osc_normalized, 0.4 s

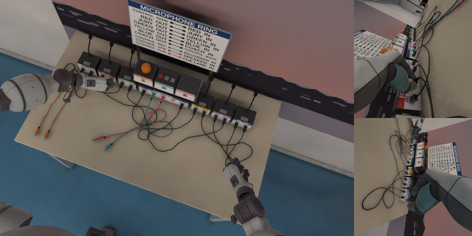R 561 -441 215, 62 -35 -70, 49 87 0, 11, tips 21 35 153, 23 80 155, 9 54 92. L 784 289 49, 59 -13 -79, -13 96 -26, 1, tips 18 -43 153, 24 -72 155, 9 -56 79. Base. Camera 218 -181 1477, 34 5 -94, 34 -94 7

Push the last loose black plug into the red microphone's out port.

[0.000, 0.000, 0.000, 0.000, 0.000, 0.000, 0.82, 0.000, 0.000, 0.000, 0.000, 0.000, 0.000, 0.000, 0.000, 0.000, 0.048, 0.001, -0.005, 0.000, 0.000, 0.000, 1.00, 0.015, -0.096, -0.051, 0.021, 0.085, -0.046, 0.000, 0.000, 0.000, 0.000, 0.000, 0.000]
